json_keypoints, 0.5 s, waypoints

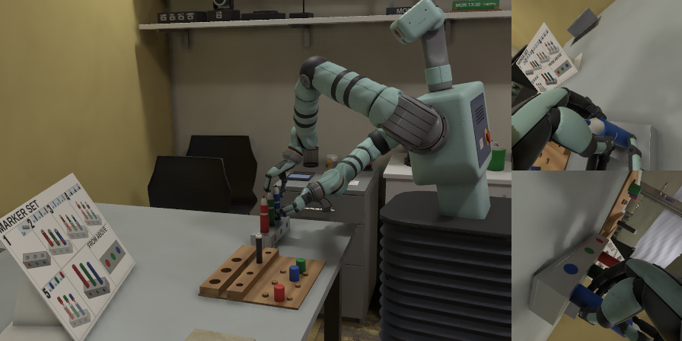R 530 49 66, 91 22 -34, -23 97 0, 20, tips 13 22 105, 20 55 106, 5 55 105. L 536 49 119, 0 0 -100, -56 -83 0, 21, tips 13 -22 105, 20 -56 105, 5 -56 106. Base. Camera -231 1541 610, 48 -85 -24, -88 -48 -3
{"right": {"points": [420.4, 22.6, 107.2, 534.7, 29.5, 66.2, 525.3, 68.7, 66.2], "thumb": [13.0, 21.9, 104.5], "index": [19.8, 54.8, 105.5], "middle": [4.9, 54.9, 104.8]}, "left": {"points": [536.0, 48.2, 238.8, 524.4, 31.7, 118.7, 547.3, 65.7, 118.9], "thumb": [13.0, -22.1, 104.6], "index": [20.1, -55.6, 105.5], "middle": [4.9, -55.6, 105.5]}, "base": [0.0, 0.0, 0.000]}

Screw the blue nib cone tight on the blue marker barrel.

{"right": {"points": [421.6, 22.5, 106.7, 534.4, 36.5, 66.2, 528.3, 61.7, 66.1], "thumb": [13.9, 37.0, 100.5], "index": [19.1, 47.8, 103.4], "middle": [5.3, 48.9, 103.1]}, "left": {"points": [540.6, 48.2, 238.8, 530.9, 40.8, 118.8, 549.7, 56.9, 118.8], "thumb": [14.0, -33.1, 101.6], "index": [19.1, -48.6, 103.5], "middle": [4.9, -50.1, 103.1]}, "base": [-0.1, -0.8, -0.001]}
